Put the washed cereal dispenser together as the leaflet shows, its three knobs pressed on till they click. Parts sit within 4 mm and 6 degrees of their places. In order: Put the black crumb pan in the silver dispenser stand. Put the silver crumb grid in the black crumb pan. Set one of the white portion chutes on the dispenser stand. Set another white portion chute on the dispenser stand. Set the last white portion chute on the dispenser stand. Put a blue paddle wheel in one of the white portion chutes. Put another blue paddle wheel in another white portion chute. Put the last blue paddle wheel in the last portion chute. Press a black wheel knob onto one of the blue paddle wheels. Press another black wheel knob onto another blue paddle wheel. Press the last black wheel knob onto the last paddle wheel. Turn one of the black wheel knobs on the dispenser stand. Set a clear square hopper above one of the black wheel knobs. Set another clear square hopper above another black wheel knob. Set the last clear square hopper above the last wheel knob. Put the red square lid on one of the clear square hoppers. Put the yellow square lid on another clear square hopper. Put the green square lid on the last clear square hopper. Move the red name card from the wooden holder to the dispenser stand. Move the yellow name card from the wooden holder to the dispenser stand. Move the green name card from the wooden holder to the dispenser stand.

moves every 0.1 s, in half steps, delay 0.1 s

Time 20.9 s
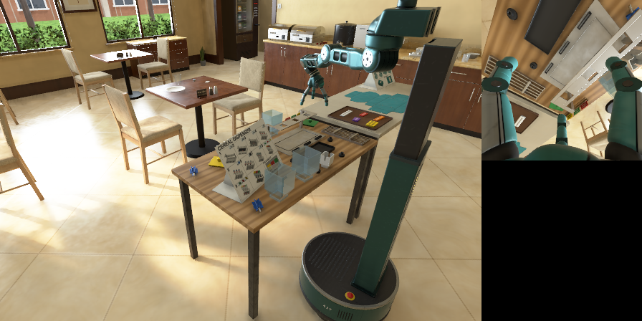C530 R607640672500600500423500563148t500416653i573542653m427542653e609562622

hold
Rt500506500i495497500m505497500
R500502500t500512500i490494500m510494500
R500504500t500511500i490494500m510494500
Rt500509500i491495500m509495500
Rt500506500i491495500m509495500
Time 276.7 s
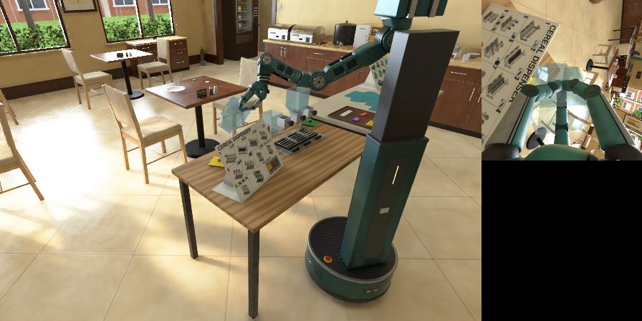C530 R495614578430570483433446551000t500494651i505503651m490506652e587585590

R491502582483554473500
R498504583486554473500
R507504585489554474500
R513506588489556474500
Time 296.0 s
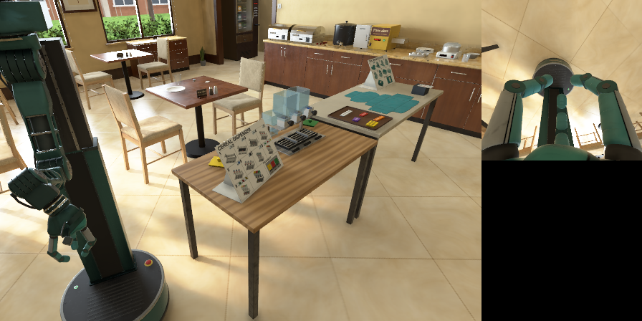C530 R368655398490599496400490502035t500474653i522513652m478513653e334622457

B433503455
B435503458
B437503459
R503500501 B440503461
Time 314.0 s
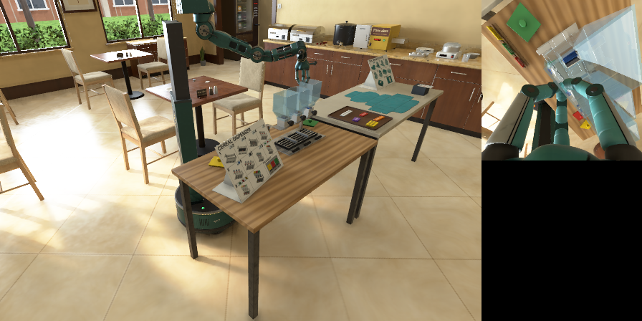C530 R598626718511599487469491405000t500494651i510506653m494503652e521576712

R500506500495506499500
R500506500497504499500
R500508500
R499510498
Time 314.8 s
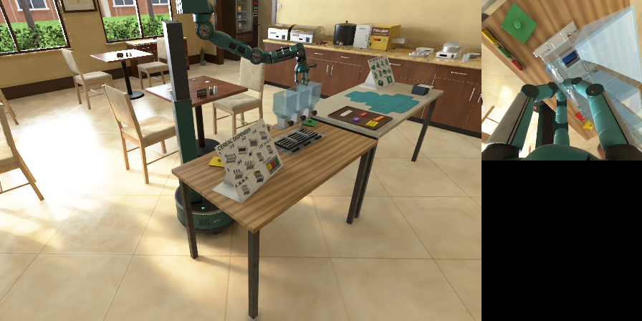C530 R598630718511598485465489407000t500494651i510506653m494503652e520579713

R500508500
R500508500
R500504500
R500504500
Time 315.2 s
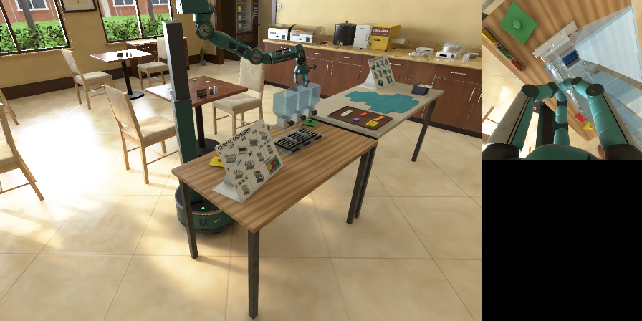C530 R598632718511598485465489407000t500494651i510506653m494503652e520580713

hold
hold
R500502500t500520487i471483477m526485478
R500500500t500509493i482489487m515491488
Rt500494499i498499496m498501497
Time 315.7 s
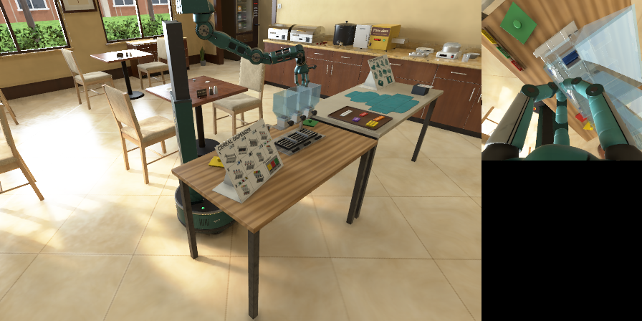C530 R598632718511598485465489407000t500494651i510506653m494503652e520580713

Rt500487502i507504500m489506501
Rt500488502i507504500
R498498501t500491502i507504501m491505502
Ri503502501m496502501
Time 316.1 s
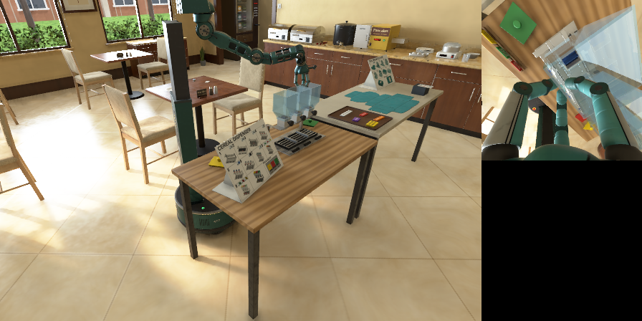C530 R598632718511598484465489407016t500483652i514508652m487508652e520580713

Rt500499500
Ri499500500
Rt500501500
R500496500t500498500i502501500m498501500
R500484500t500492500i507504500m493504500
R500468500t500488500i511506500m489506500
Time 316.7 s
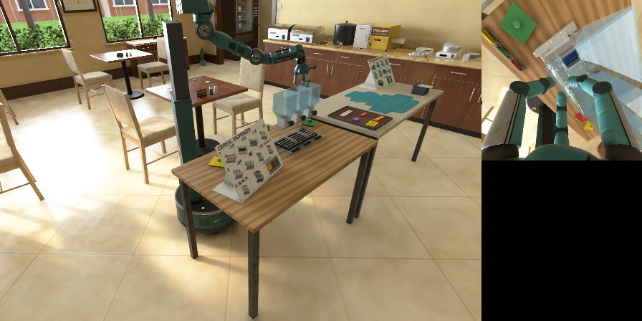C530 R598632718511598484465489407023t500480653i517510653m483510653e520580713

R500452500t500490500
R497442499
R490444499
R479454496503502501500
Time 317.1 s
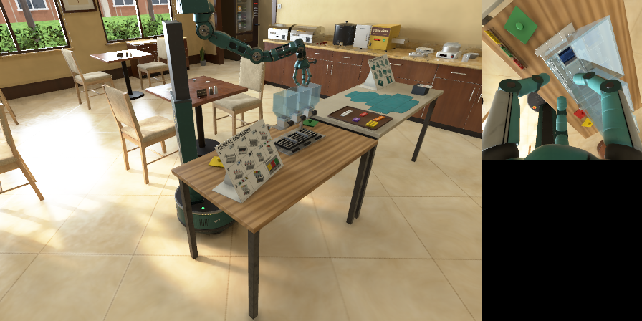C530 R598622718512598484465489407047t500468653i527516653m473516653e521578713

R455472492504506500500
R429492487504510500500
R405512482504514500500
R391526477505514501500
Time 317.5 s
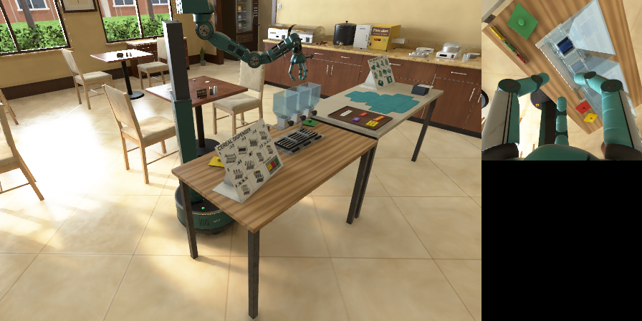C530 R588615716512598486461492408048t500468653i528516653m472516653e516587712

R384540474508514502500
R383548472509514504500
R386556466508514505500
R392560460506514506500
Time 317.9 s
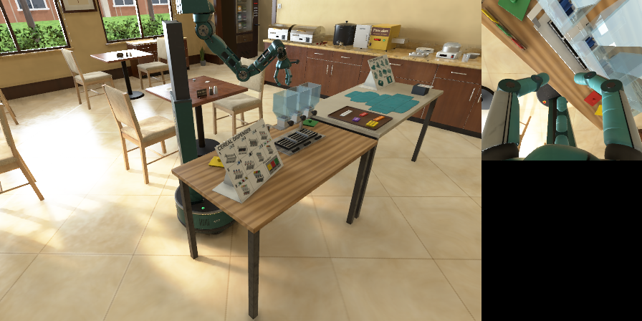C530 R564623711511599491451497413048t500468653i528516653m472516653e498606709

R396564455506512506500
R399568449507512508500
R405570443507512508500
R412570436504512507500
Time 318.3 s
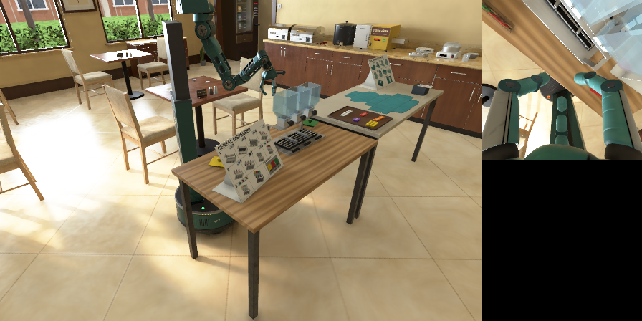C530 R540637702507600495443500418048t500468653i528516653m472516653e476619706

R420572429504510507500
R427572425503510505500
R431572420501512506500
R435570415500512504500
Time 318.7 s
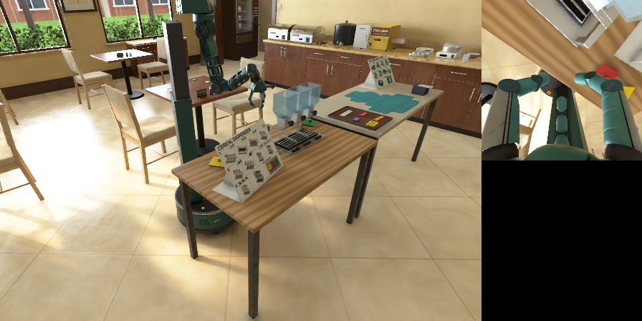C530 R522653686503600499437501423048t500468653i528516653m472516653e459624706

R439570411500512504500
R440570408500514504500
R444568407499514503500
R448570405498514501500
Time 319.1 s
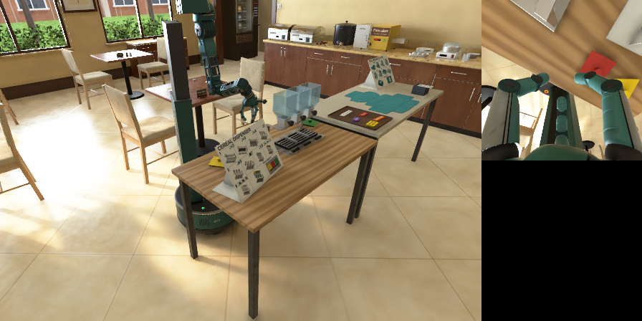C530 R507668667500600501429500429048t500468653i528516653m472516653e454625704

R449574407498514501500
R452578412498514501500
R462578429498512501500
R475572450497508499500
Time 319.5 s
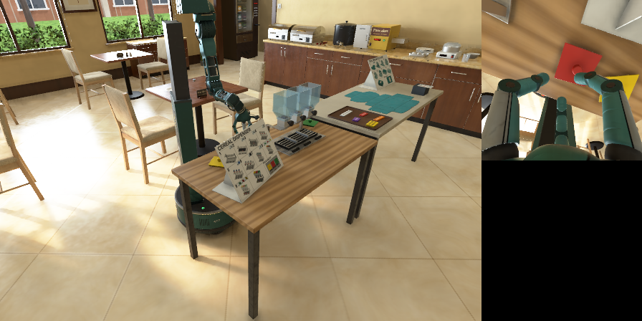C530 R496685648500600501422501438048t500468653i528516653m472516653e454623696

R486556473
R495538491
R502520499
R503508501498500501500
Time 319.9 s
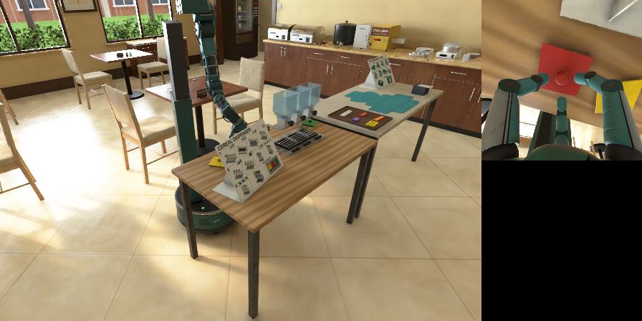C530 R492698641501600501420501440048t500468653i528516653m472516653e454621689

hold
hold
R500508500t500503500i497498500m503498500
R498516501t500505500i495497500m505497500
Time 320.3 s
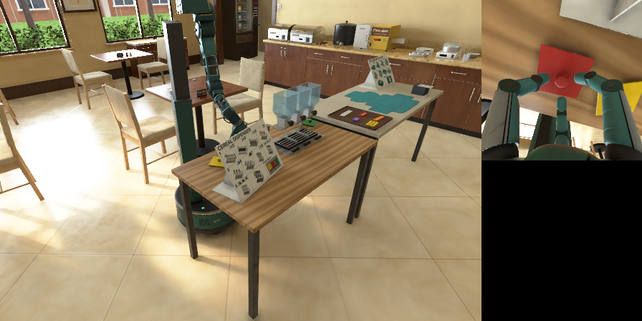C530 R492699641500600500420500440048t500468653i528516653m472516653e455621689

R500524500t500505500
R502528499t500505500i495497500m505497500
R500524500t500505500i495497500m505497500
R498518501t500505500i495497500m505497500
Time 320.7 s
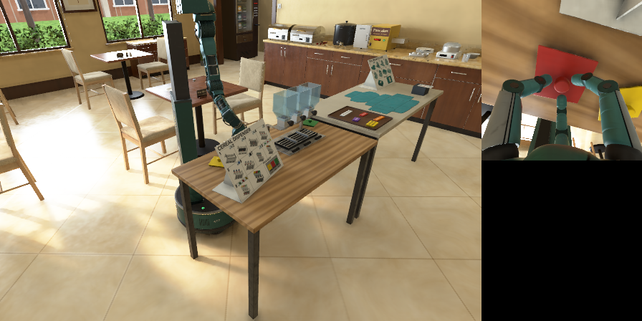C530 R492704641500600500420500441037t500473653i523513653m477513653e455620687

R500510500t500505500i495497500m505497500
Rt500505500i495497500m505497500
Rt500505500i495497500m501499500
Rt500504498i494496497m507496497
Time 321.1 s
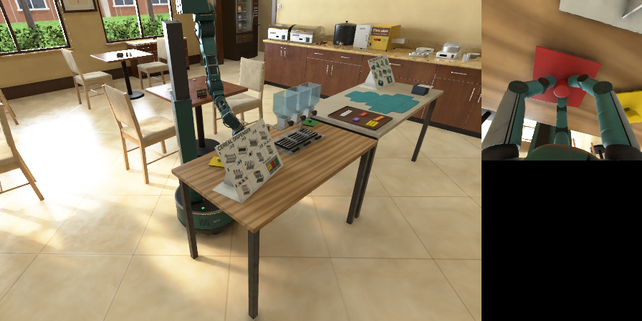C530 R492706641500600500420500440025t500479653i518510653m482510654e456619685

Rt500512493i484491490m517490490
Rt500515492i480489487m521488487
hold
Ri481489489m519489489
R500496500
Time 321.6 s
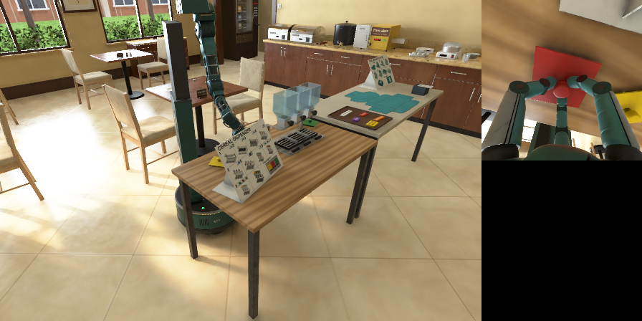C530 R492706641500600500420500440022t500481652i516510652m483510652e456619685

R500482500
R501466502
R507442515
R514422531501502502500t500515493i480489488m520488488
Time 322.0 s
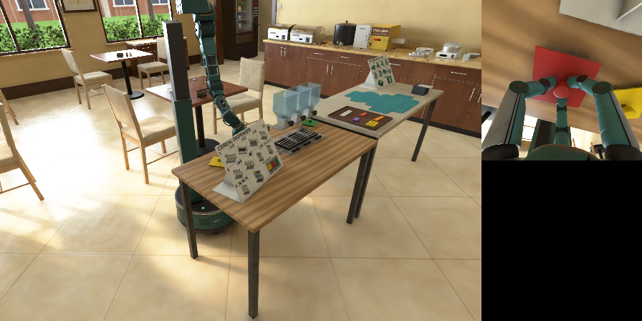C530 R492702641500600500420500440022t500481652i516510652m483510652e455620687

R524412556t500517491i478487486m523487486
R535408574503502501500t500519490i475486484m525486484
R542406585504504500500t500520490i474485483m526485483
R545408587504506500500
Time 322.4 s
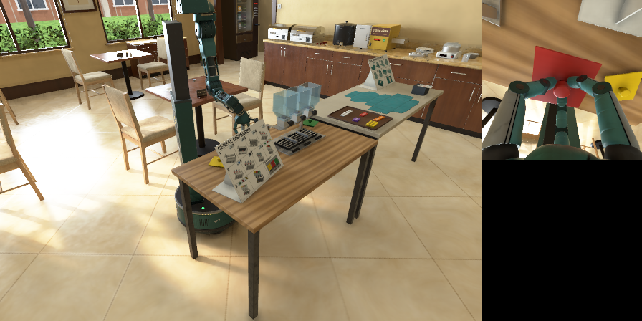C530 R497684652499600500419500441021t500481652i516509652m484510652e453624700

R549410585503506501500
R553410585502504499500
R555410584503506498500
R557410580503506498500
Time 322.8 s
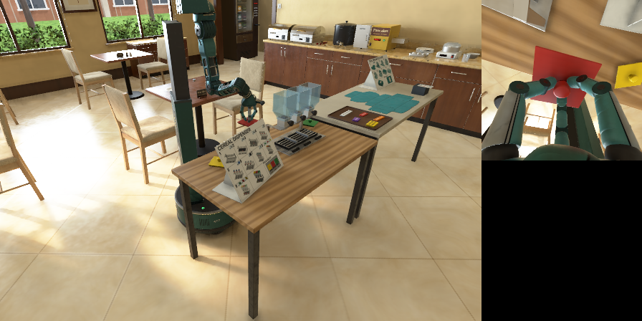C530 R508663670500600501417500445021t500481652i516509652m484509652e452625707

R563408574502506496500
R567408569501506495500
R574406561501506495500
R579408553502506496500
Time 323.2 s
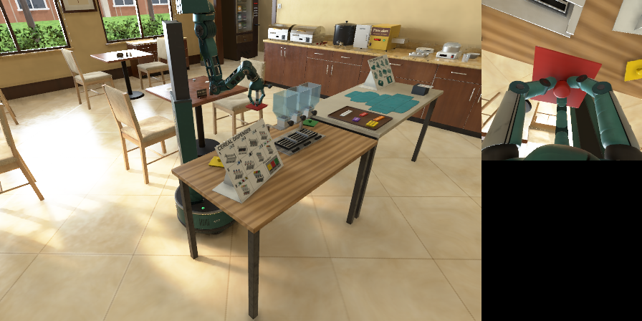C530 R522643687502600501414503449021t500481652i516509652m484509652e460624706

R587410543501506497500
R593412535501506497500
R601416521499506498500
R606424506499504498500
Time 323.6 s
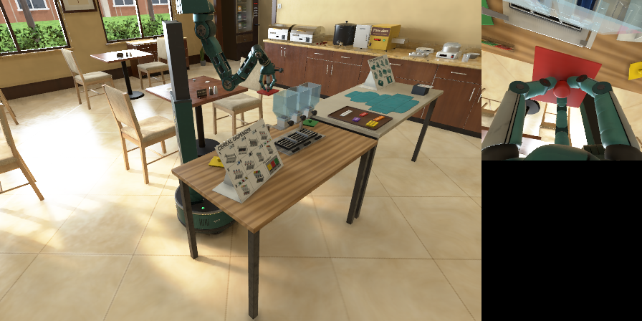C530 R541623696504600501412504453021t500481652i516509652m484509652e482616702

R613434490499502498500
R615446478498502501500
R614466464499500503500
R607490457499500503500
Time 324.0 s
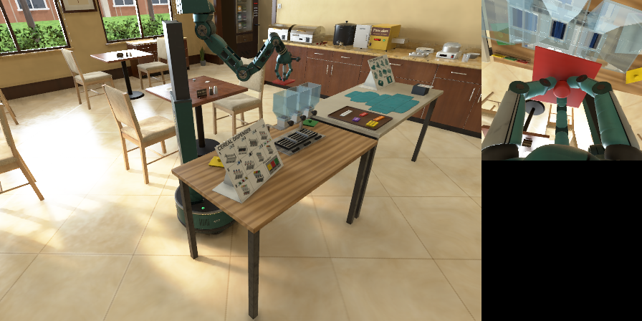C530 R565609695503600500411503455021t500481652i516509652m484509652e504599699

R581516460499500503500
R552534471498498501500
R526538485
R508534493
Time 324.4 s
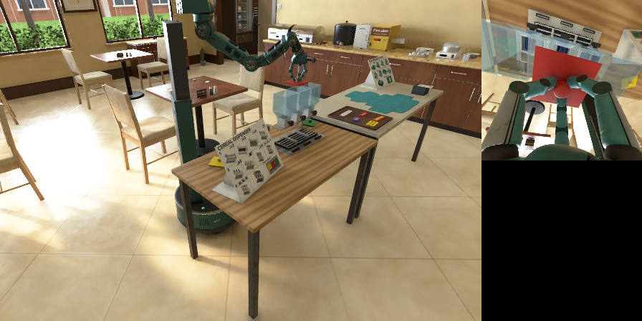C530 R583611687499600500411499454021t500481652i516509652m484509652e513585696

R498524497
hold
R500502500
hold
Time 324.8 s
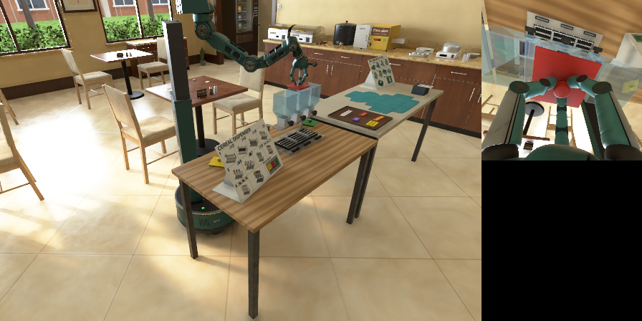C530 R584615686500600500411500454021t500481652i516509652m484509652e512587696

R500502500
hold
hold
R499504498
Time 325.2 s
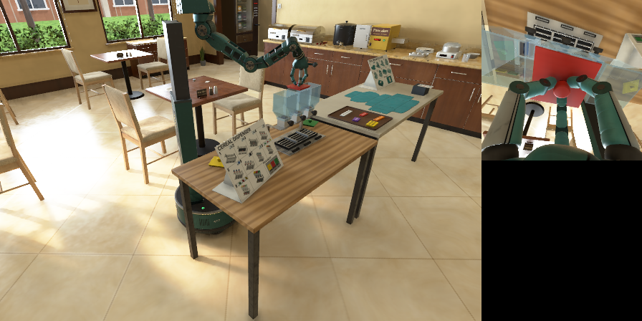C530 R585616686500600500411500454021t500481652i516509652m484509652e512587696

R499508498503500501500
R499510498
R500510500
R500512500
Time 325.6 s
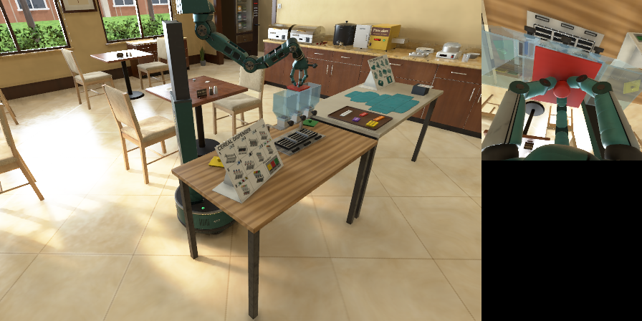C530 R584617686500600501411500454021t500481652i516509652m484509652e512588695

R501510502
R498510501
R498510501
R500510500
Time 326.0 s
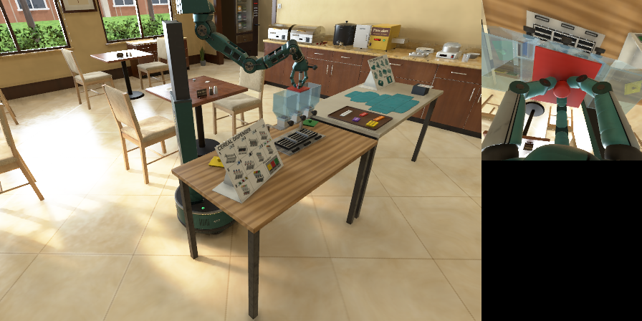C530 R584620686500600501411500454021t500481652i516509652m484509652e511589696

hold
R500500500
hold
hold
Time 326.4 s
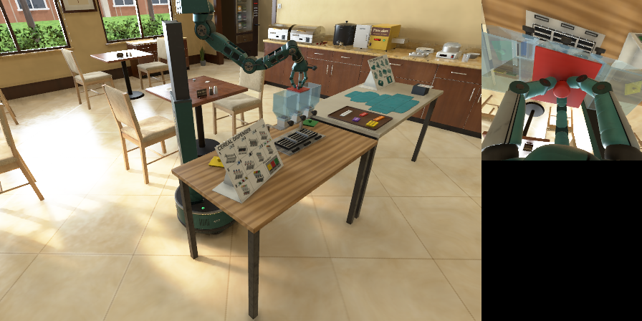C530 R584620686500600501411500454021t500481652i516509652m484509652e511589696

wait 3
Rt500514493i481490489m519490489
Rt500504499i494497498m506497498
Rt500499500i501500500m499500500
Rt500499500
Rt500498500i501501500m499501500
Ri502501500m498501500
Rt500494500i506503500m494503500
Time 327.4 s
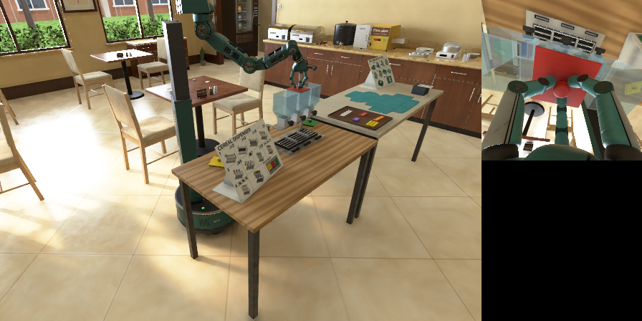C530 R584620686500600501411500454026t500478652i518510652m482511652e511589696

Rt500492500i507504500m493504500
Rt500492500i507504500m493504500
Rt500494500i506503500m494503500
Rt500496500i504503501
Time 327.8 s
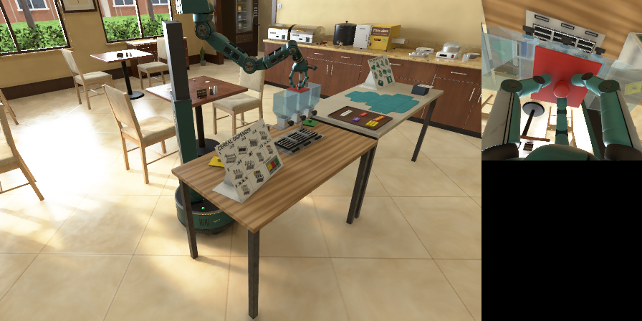C530 R584620686500600501411500454041t500470652i524514652m475514652e511589696

Rt500501500i499499500m502499500
Rt500510497i489494496m512493496
Rt500518494i480488491m521488491
Rt500520492i476486488m524486487
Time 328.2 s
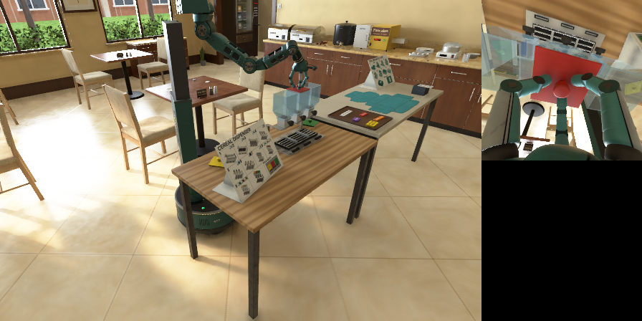C530 R584620686500600501411500454031t500475650i520511650m480511650e511589696

Rt500494503i508505504m492505504
Rt500491504i511506505m489506505
Rt500490504i512507505m488507505
Rt500496501i505503501m495503501
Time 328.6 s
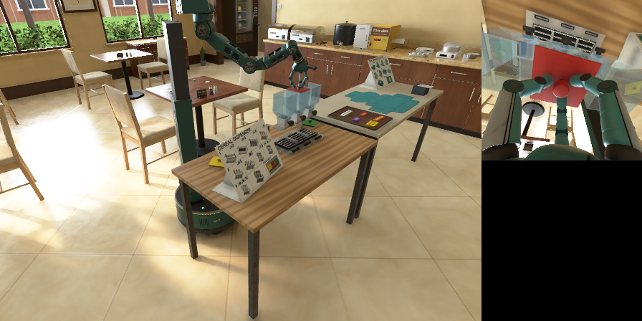C530 R584620686500600501411500454037t500472652i523513652m477513652e511589696

R500498500t500497500i505503501m496502500
R500484500t500498499i505503500m495503499
R499466498i504502500m498501500
R494456494500502500500i500500499
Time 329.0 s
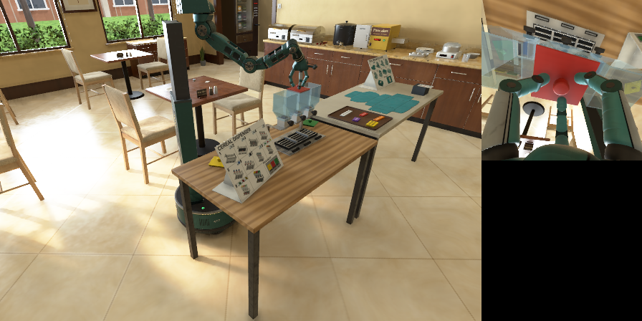C530 R584618686500600501411500454049t500468653i529517653m471517653e511588695

R481456484500506500500
R456468461500514500500
R431486439500524500500
R411504423503530501500
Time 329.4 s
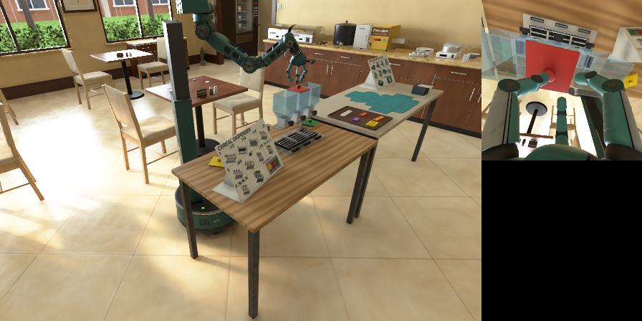C530 R578610680500600501408501461049t500468652i529517652m471517653e511588693

R401514413503532501500
R397520410501532502500
R395524411501532502500
R396528416501530502500
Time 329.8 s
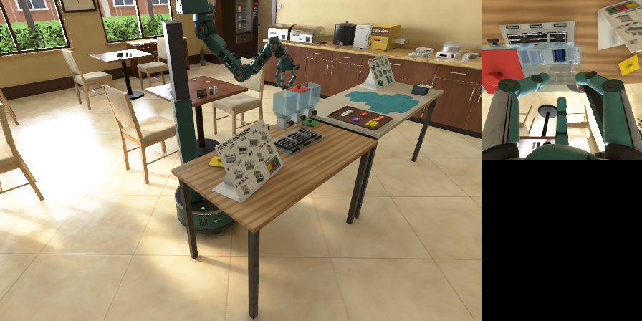C530 R556613661501600502401502485049t500468652i529517652m471516653e498598685

R395532419500528500500
R393540422500528500500
R393546427500528500500
R393554434498526501500
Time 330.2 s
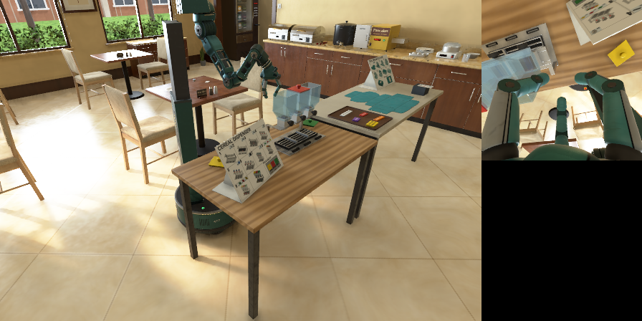C530 R532621644503600503400502507049t500468652i529517652m471516653e482607679

R393564443499526503500
R398576451499526503500
R400582458498526501500
R403588463498526501500
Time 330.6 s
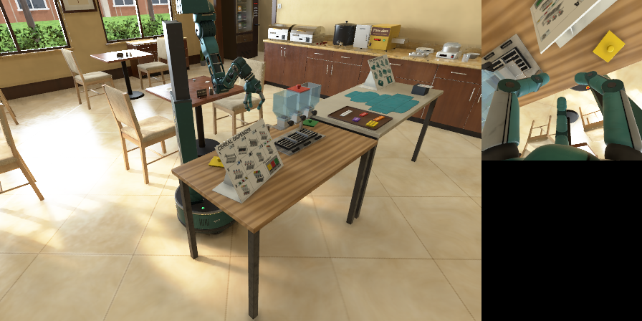C530 R509636632503600502404502527049t500468652i529517652m471516653e465615681

R407592465499526503500
R409596466498526504500
R412598467498528504500
R413600468498528501500
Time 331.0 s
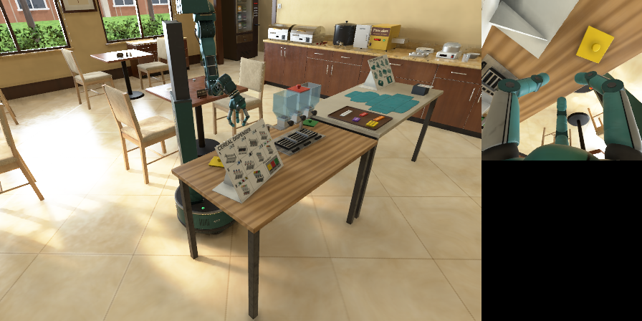C530 R488656624502600501411501546049t500468652i529517652m471516653e453621689

R416604469498528501500
R419606470499526503500
R424606471498524504500
R441600475497522502500
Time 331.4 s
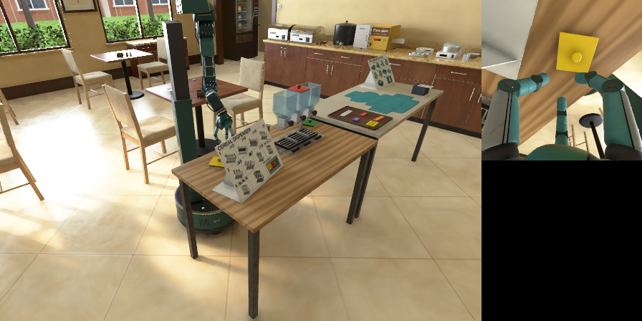C530 R469680618501600502422500563049t500468652i529517652m471516653e447623693

R456590482498516501500
R477566488498508501500
R495542496
R502520499
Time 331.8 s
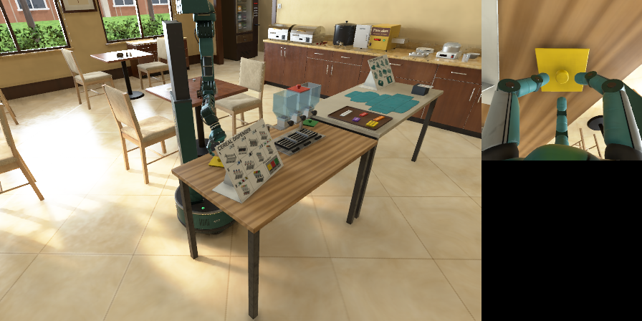C530 R461697614500600501429500571049t500468652i529517652m471516653e445622690

R502508499
hold
hold
Rm501499499
R499508503t500505500i496498500m505497499
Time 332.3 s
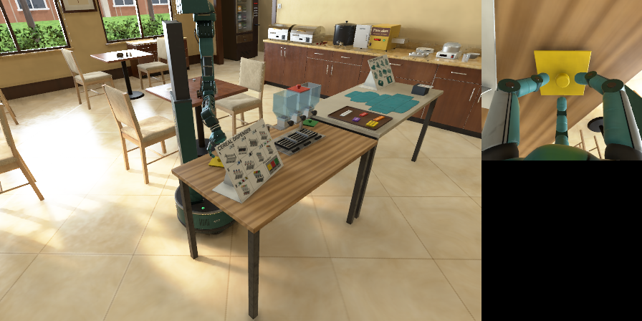C530 R461699614500600500429500571049t500468652i529517652m471516653e445622689

R498516501500502500500m505497500
R498524501t500505500i496498500
R500526500t500505500i496498500m504498500
R499524498t500505500i496498500m504497500
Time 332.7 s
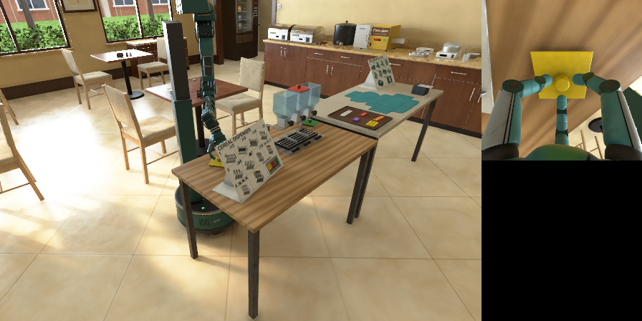C530 R461703615500600501430500571039t500473652i525514652m476514653e445621689

R501518497t500505500i496498500m504497500
R500510500t500505500i496498500m504498500
Rt500505500i496498500m504497500
Rt500505500i496498500m505497500
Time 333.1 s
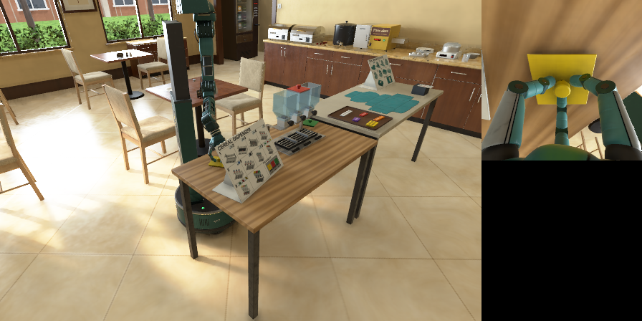C530 R461706614500600500430500571027t500479652i520512652m481511653e445621686

Rt500499500i496498500m501500500
Rt500504498i495497498m506497497
Rt500513494i485492492m516491491
Rt500517492i482489489m520488488
hold
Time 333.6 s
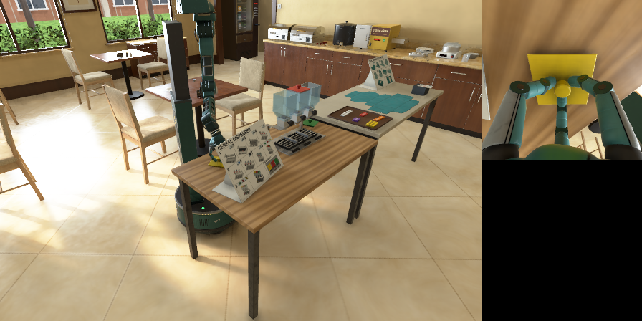C530 R461706614500600500430500571023t500481652i518510652m483510652e445621686

R500496500
R500484500
R501466502
R510442505500496500500
